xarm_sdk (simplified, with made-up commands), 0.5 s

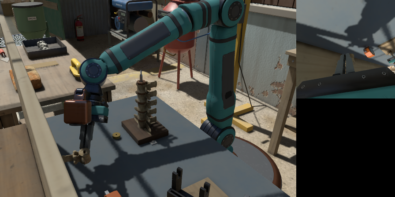R 715 177 98, 32 51 -80, -85 53 0, 4. Camera 794 828 579, -36 -81 -46, -91 40 0
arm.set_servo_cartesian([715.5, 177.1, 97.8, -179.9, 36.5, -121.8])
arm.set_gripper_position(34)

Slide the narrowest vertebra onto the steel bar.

arm.set_servo_cartesian([689.1, 168.2, 147.4, -179.6, 36.9, -145.9])
arm.set_gripper_position(1)
